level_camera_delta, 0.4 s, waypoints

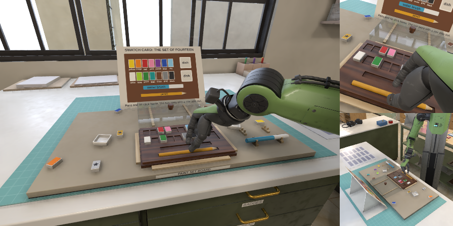R 60 271 369, -36 93 -7, -17 1 99, 8, tips 15 31 124, 16 62 125, 7 45 64, -11 43 57. Camera 337, 1 44 90, 100 -1 0

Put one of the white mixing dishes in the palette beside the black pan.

R499493500500501500499t500501500i500499500m500499508r501499508
